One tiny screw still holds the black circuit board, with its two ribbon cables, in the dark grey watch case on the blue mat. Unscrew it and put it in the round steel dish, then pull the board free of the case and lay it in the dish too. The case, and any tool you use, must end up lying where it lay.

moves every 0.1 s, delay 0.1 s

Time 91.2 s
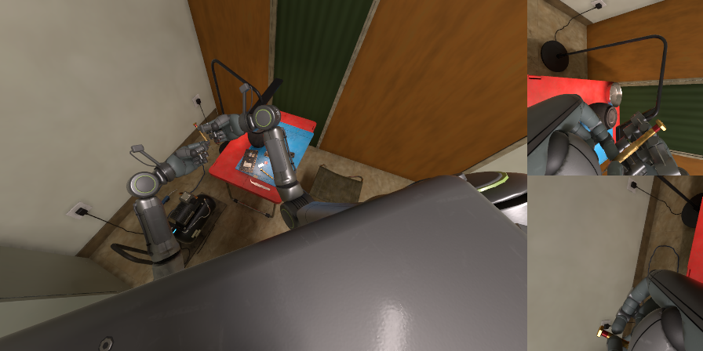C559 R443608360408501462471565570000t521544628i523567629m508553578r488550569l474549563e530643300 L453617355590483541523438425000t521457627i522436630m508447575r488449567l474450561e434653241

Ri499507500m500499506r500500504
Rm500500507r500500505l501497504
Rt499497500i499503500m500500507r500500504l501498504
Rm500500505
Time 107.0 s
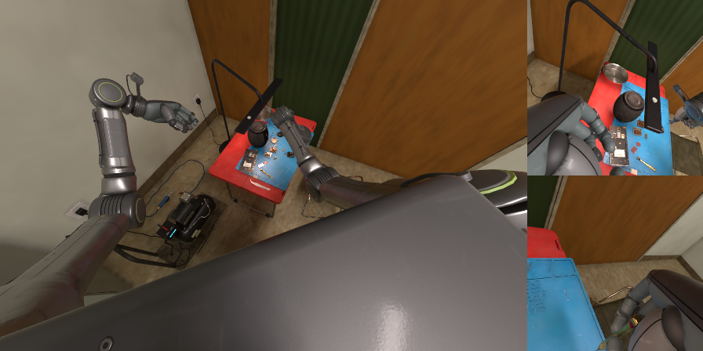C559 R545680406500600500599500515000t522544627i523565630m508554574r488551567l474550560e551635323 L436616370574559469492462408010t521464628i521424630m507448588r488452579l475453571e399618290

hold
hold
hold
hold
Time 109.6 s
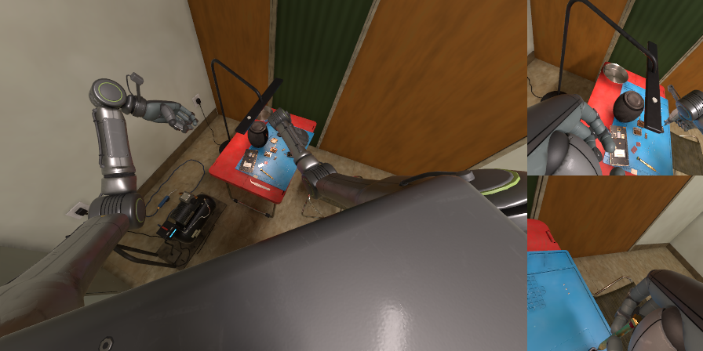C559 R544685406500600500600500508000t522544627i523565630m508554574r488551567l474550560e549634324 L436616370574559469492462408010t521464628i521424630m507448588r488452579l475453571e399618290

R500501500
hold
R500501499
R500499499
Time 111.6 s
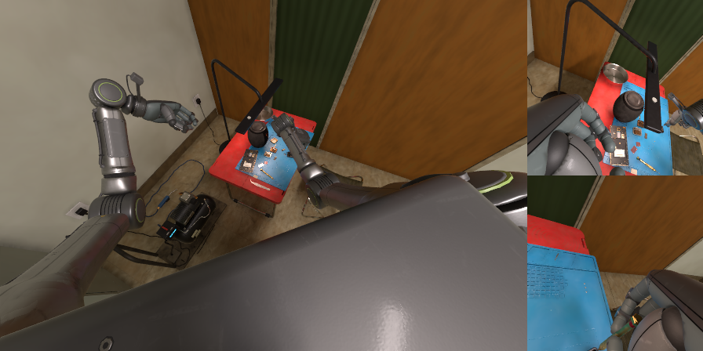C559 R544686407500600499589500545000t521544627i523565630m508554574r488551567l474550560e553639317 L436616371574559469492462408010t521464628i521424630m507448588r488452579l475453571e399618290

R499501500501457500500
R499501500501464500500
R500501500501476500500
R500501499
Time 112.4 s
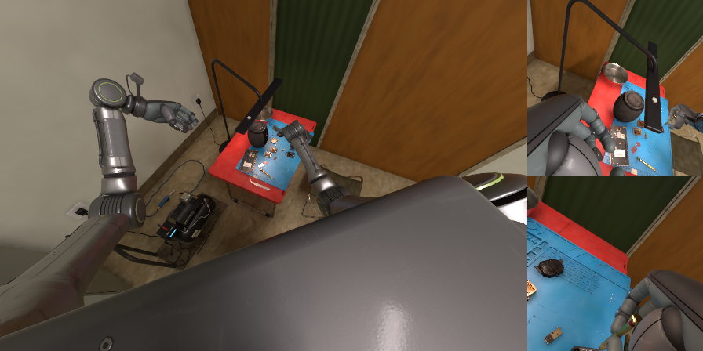C559 R543686408501600501558499582000t521543627i523565629m508554574r488551567l474550560e562645307 L436616371574559469492462408010t521464628i521424630m507448588r488452579l475453571e399618290

R500501499500493500500
R500502500499481500500
R499502500500470500500
R499501500500463500500
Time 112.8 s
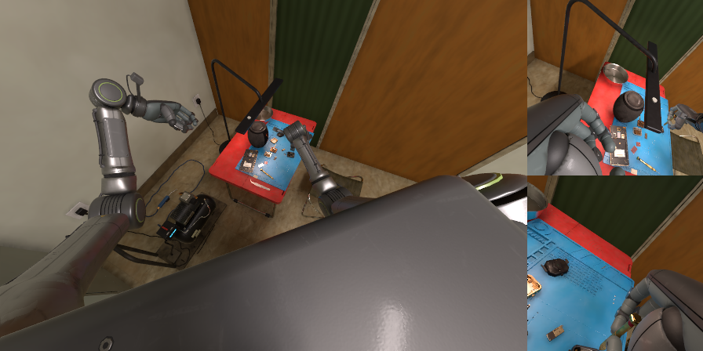C559 R543686408501600500546499589000t522543627i523565629m508554574r488551567l474550560e566645306 L436616371574559469492462408010t521464628i521424630m507448588r488452579l475453571e399618290

R499501500500459501500
R499501500500458501500
R499502499500458501500
R499502499500458501500
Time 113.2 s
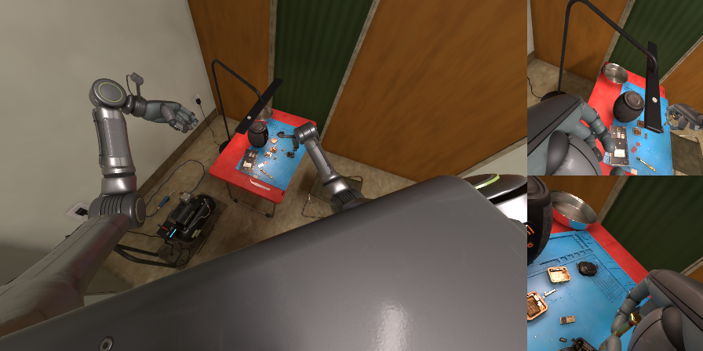C559 R542686408501600500504500600000t523543627i523565629m508554574r488551567l474550560e576644304 L436616371574559469492462408010t521464628i521424630m507448588r488452579l475453571e399618290

R499501499500458501500
R499501499500458501500
R499501499500458501500
R499501499501457501500
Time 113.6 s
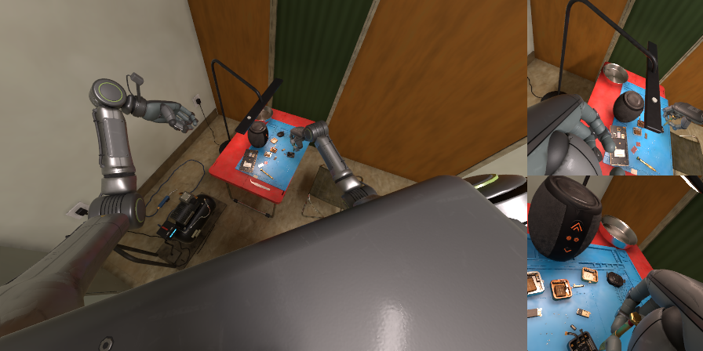C559 R542686408501600500461500592000t523543627i523565629m508554574r488551567l474550560e585641307 L436616371574559469492462408010t521464628i521424630m507448588r488452579l475453571e399618290

R499501498501457501500
R499501498500457502500
R499501498500458502500
R500501499500458501500
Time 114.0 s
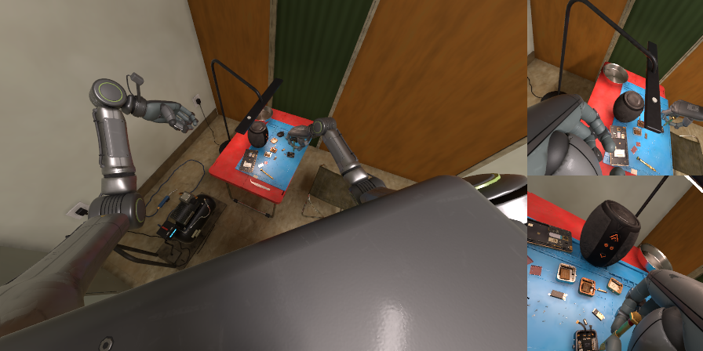C559 R541686408500600500425500566000t523543627i523565629m508554574r488551567l474550560e590636314 L436616371574559469492462408010t521464628i521424630m507448588r488452579l475453571e399618290

R499501498500458501500
R500501498500458501500
R499501497500458501500
R499501497499457501500
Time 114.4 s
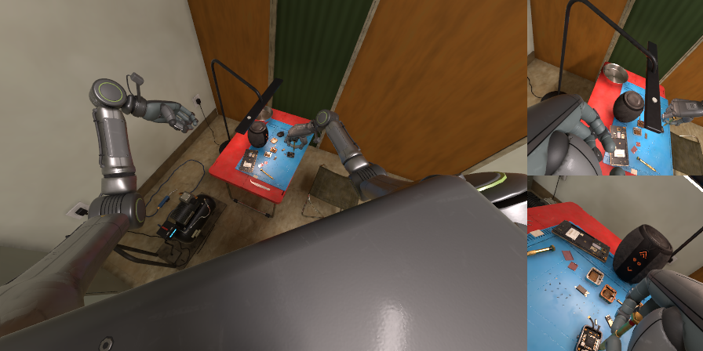C559 R541686407500600500404500527000t523543627i523565629m508554574r488551567l474550560e588630323 L436616371574559469492462408010t521464628i521424630m507448588r488452579l475453571e399618290

R499500497499457501500
R500500497499457501500
R500501497500458501500
R500501496500460501500
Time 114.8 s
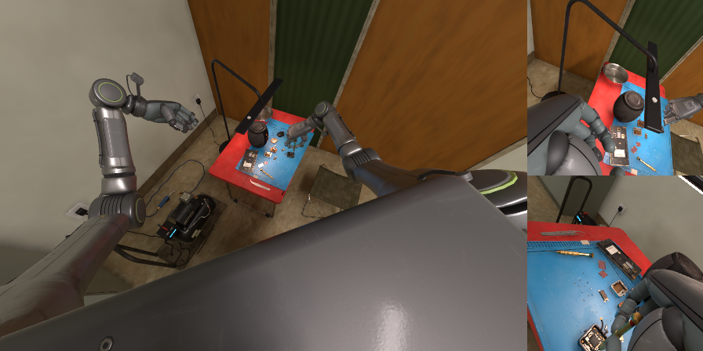C559 R541686407499600500402499483000t523543627i523565629m508554574r488551567l474550560e581622335 L436616371574559469492462408010t521464628i521424630m507448588r488452579l475453571e399618290

R499500496500471500500
R499500497499483500500
hold
hold
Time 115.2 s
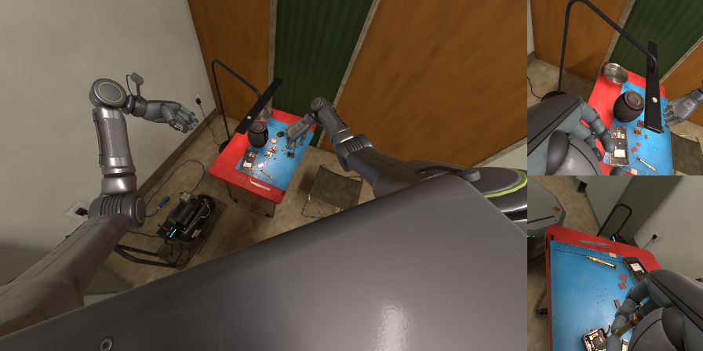C559 R541686406499600500409499459000t523543628i523565629m508554574r488551567l474550560e576617341 L436616371574559469492462408010t521464628i521424630m507448588r488452579l475453571e399618290

R500501498
hold
R500500498
R500497498
R500494498
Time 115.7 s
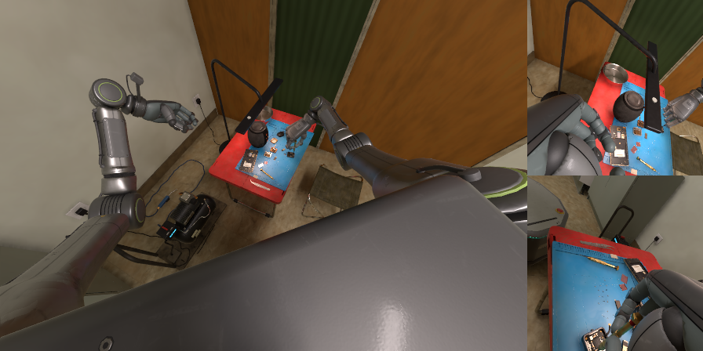C559 R541686406499600499409499458000t523543628i523565629m508554574r488551567l474550560e575616342 L436616370574559469492462408010t521464628i521424630m507448588r488452579l475453571e399618290

R500489498
R500486499500501500500
R500487499500507500500
R500491500500515500500
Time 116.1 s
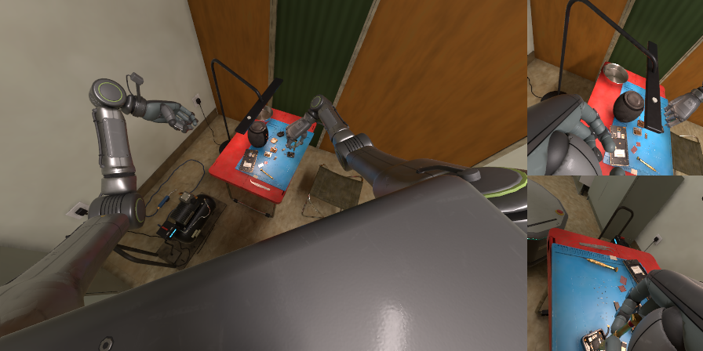C559 R541683406499600499409499459000t523543628i523564629m508554574r488551567l474550560e576616341 L436616370574559469492462408010t521464628i521424630m507448588r488452579l475453571e399618289

R500496500500526500500
R500497500500534500500
R500499500500540500500t500509496
R500498500501542500500
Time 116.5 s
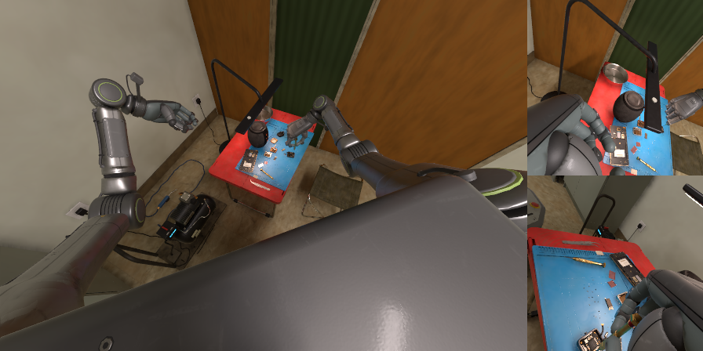C559 R541682406500600499401499484000t523543628i523564629m508554574r488551567l474550560e583623333 L436616370574559469492462408010t521464628i521424630m507448588r488452579l475453571e399618289

R500498501501543501500
R501498501501544501500
R501498501501544501500
R501498501501544500500
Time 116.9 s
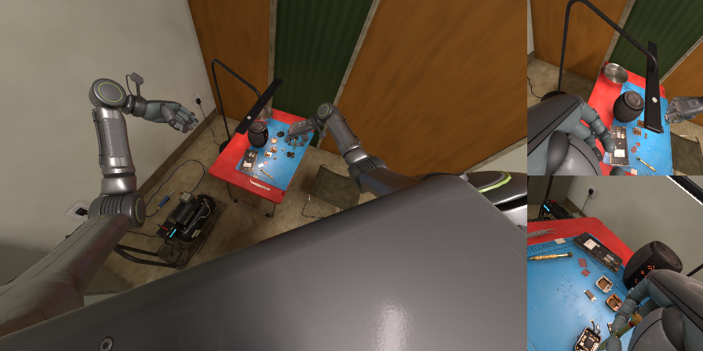C559 R541682407500600499404500529000t522543628i523565629m508554574r488551567l474550560e590630322 L436616370574559469492462408010t521464628i521424630m507448588r488452579l475453571e399618290

R501498500501544500500
R501498500501544500500
R502498500501544500500
R502498500501543500500
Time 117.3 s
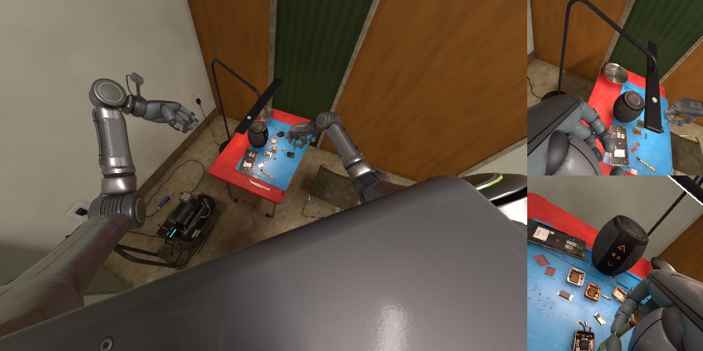C559 R542682407499600500428500569000t522543628i523565629m508554574r488551567l474550560e591636312 L436616370574559469492462408010t521464628i521424630m507448588r488452579l475453571e399618290

R502498500501543500500
R502499500501543499500
R502499499500544499500
R502499499500544499500
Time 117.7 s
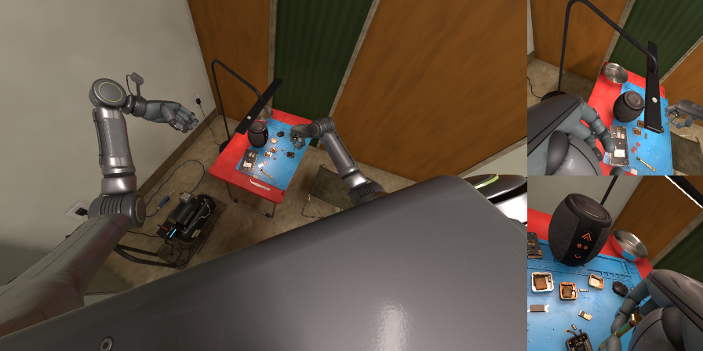C559 R542682408499600500461500592000t522543628i523565629m508554574r488551567l474550560e588640307 L436616371574559469492462408010t521464628i521424630m507448588r488452579l475453571e399618290

R502498499500544499500
R502498499500544499500
R502498499500544499500
R502498499500544498500
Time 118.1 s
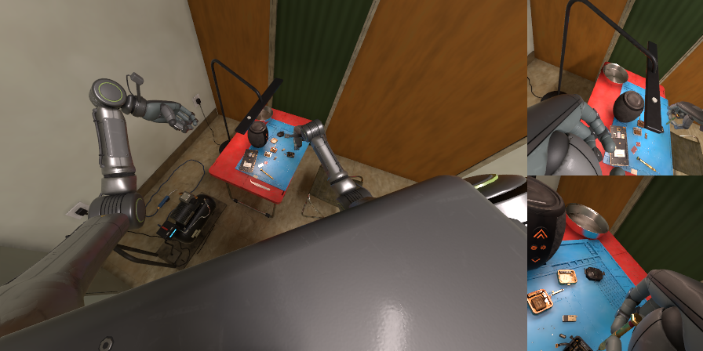C559 R543682408499600500506500600000t522543628i523565629m508554574r488551567l474550560e578644304 L436616371574559469492462408010t521464628i521424630m507448588r488452579l475453571e399618290

R502499498500544498500
R501499498500544498500
R501499497500544499500
R501499497499544499500t500509495i500492496
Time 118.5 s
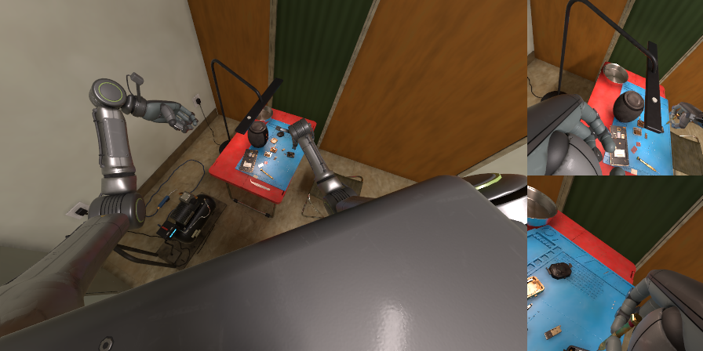C559 R544682407499600501555500583000t522543628i523565629m508554574r488551567l474550560e564644307 L436616371574559469492462408010t521464628i521424630m507448588r488452579l475453571e399618290

R501499497499544499500
R501498497499544499500
R500498496499544499500
R500498496499543499500
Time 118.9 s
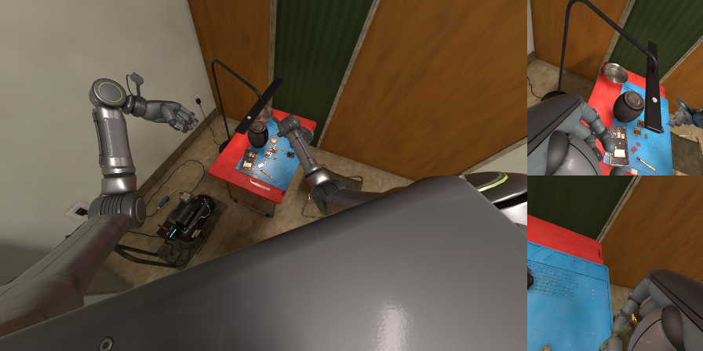C559 R545682407499600501584501555000t522543628i522565629m508554574r488551567l474550560e557641313 L436616371574559469492462408010t521464628i521424630m507448588r488452579l475453571e399618290

R500498497499537499500
R500498497499529499500
R500498498499518499500
R500498498499510499500
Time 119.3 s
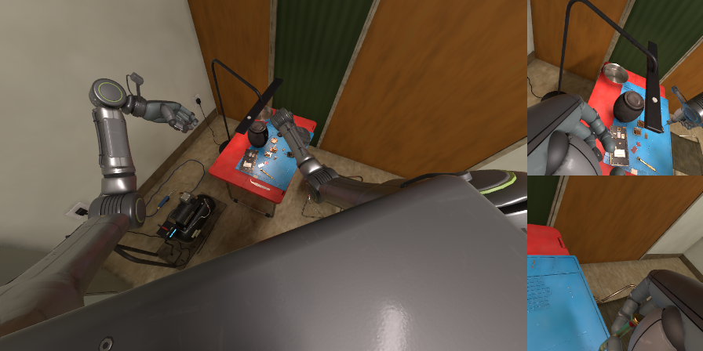C559 R545682406500600501599500514000t522543628i522565629m508554574r488551567l474550560e551635323 L436616370574559469492462408010t521464628i521424630m507448588r488452579l475453571e399618290

hold
R500498499t500506497i501495498
Rt500504498i501497499
hold
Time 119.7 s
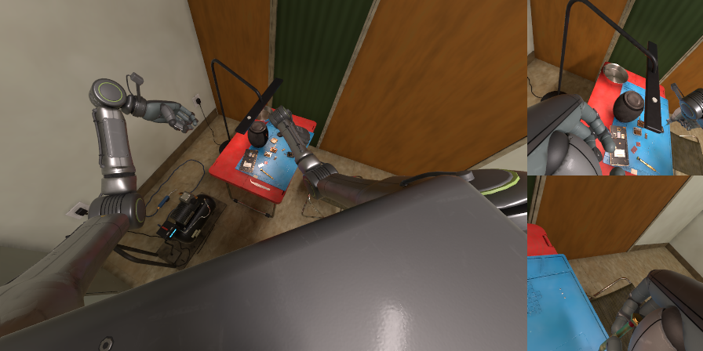C559 R545682406500600500600500508000t522543628i522565629m508554574r488551567l474550560e550634324 L436616370574559469492462408010t521464628i521424630m507448588r488452579l475453571e399618290

R500499500m500500501
R499501500l501500501
R499503501
R499505501
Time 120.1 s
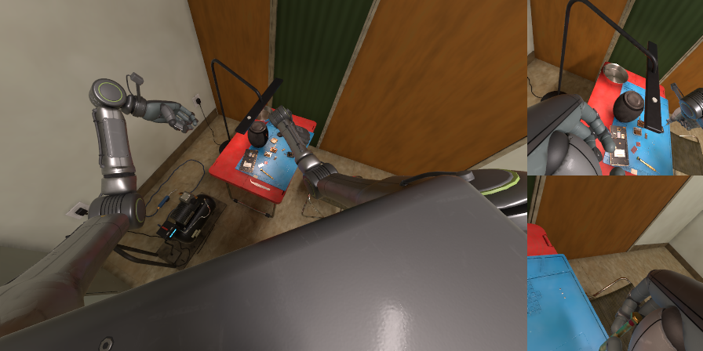C559 R545682406500600500600500508000t521543628i523565630m508554575r488551567l474550561e550634324 L436616370574559469492462408010t521464628i521424630m507448588r488452579l475453571e399618290

R499505501
R499505501
R499505500
R500504499
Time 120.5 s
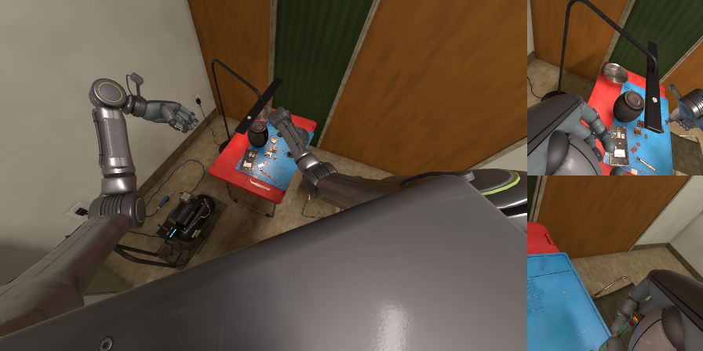C559 R544684406500600500600500508000t521543628i523565630m508554575r488551567l474550561e549633324 L436616370574559469492462408010t521464628i521424630m507448588r488452579l475453571e399618289

R500503499
hold
R500501499
R500501499
